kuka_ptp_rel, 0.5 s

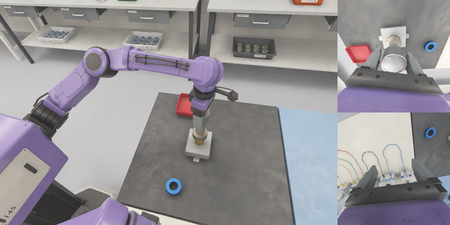R joints 124 -14 54 16 17 -144 85, 586 -28 307, 0 0 -100, 0 100 0, 94. L joints 135 33 26 54 -7 -107 -156, 600 417 200, 0 0 -100, -17 -99 0, 66. Torso joints 620. Base. Camera 668 -23 756, -26 59 -76, 94 33 -7

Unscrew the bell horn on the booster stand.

R: PTP_REL {A1 -0.16, A2 -0.18, A3 0.02, A4 -0.42, A5 0.13, A6 -0.30, A7 0.11}
L: PTP_REL {A1 0.58, A2 -1.05, A3 -2.44, A4 0.09, A5 1.73, A6 1.02, A7 8.85}
L: GRIP(43.5)
